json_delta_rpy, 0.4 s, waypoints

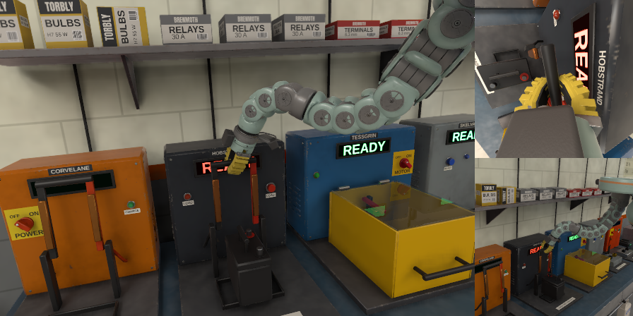R 591 366 339, 37 33 -87, 92 4 40, 10. Camera -189 500 562, 95 -18 -24, -20 -98 -6

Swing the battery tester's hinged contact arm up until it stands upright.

{"arm": {"position": {"x": 2.2, "y": -0.4, "z": 3.0}, "rotation": {"roll": 0.0, "pitch": -0.2, "yaw": 0.0}, "grip": 0.57}}
